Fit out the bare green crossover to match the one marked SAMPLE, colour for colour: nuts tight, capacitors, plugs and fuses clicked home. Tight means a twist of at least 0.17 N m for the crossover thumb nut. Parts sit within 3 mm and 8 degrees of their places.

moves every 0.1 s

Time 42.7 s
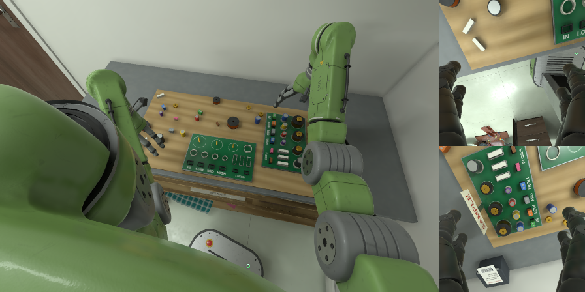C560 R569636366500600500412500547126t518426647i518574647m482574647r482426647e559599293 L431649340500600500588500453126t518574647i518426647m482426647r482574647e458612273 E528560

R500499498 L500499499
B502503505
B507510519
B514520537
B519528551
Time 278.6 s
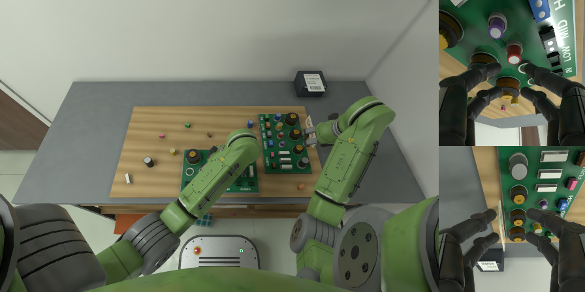C560 R584649341500594534400500500037t518473646i518526646m482526647r482474647e555628259 L490667327462590522450500414025t518522646i518481645m482482646r482518645e462622257 E500560

L478481537500498500500t500494499i500509498m500509498r500492498
L474487547500498500500t500502501i500495501m500495501r500505501
L472493550500498500500i500495502
Re500499500 L471497551501497500500e505501534
L472499550501497500500
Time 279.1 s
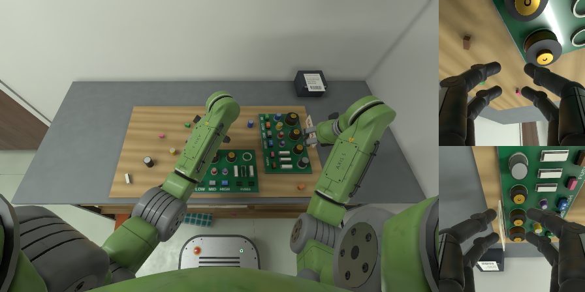C560 R584649341500594534400500500037t518473646i518526646m482526647r482474647e555627258 L476662353461590518455499411029t518523646i518478647m482478646r482522646e465619272 E500560

L472501550501498500500i500499500
L472504549502498500500
L474508546m500499500
L477511541502499500500
L483513529501499500500
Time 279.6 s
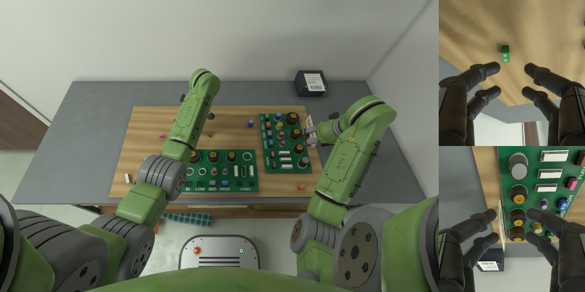C560 R584649341500594534400500500037t518473646i518526646m482526647r482474647e555627258 L462666378460590517458499409030t518523647i518477647m482477646r482522646e465614292 E500560

L490514517
L496509507
L499502501
hold
L500500499501500500500
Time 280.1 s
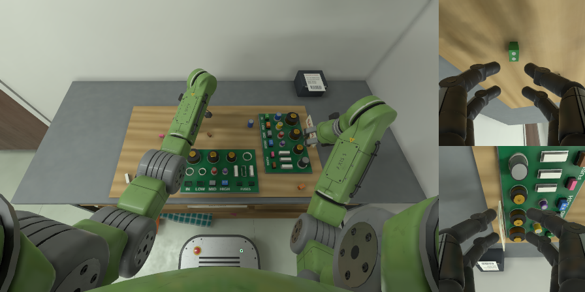C560 R584649341500594534400500500037t518473646i518526646m482526647r482474647e555627258 L461669381460590518458499409030t518523647i518477647m482477646r482522646e464614296 E500560

hold
L499501499t500497500i500503500m500502500r500498500
L499507498500498500500t500495500i500505500m500504500r500496500
L499513496500496500500m500504500
L500512497500496500500t500495500i500505500m500504500r500496500
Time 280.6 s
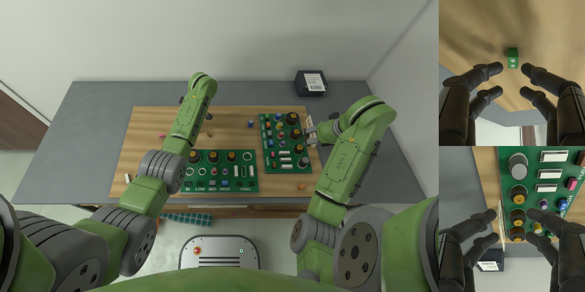C560 R584649341500594534400500500037t518473646i518526646m482526647r482474647e555627258 L461673380459590516462499408021t518518647i518481647m482480646r482519646e465614296 E500560

L500508498t500495500i500505500m500504500r500496500
L499503499t500495500i500505500m500504500r500496500
L499501498t501495500i500505500m500504500r500496500
Lt501495500i500505500m500504500r500496500
Lt501500500i500501500m500504500r500496500
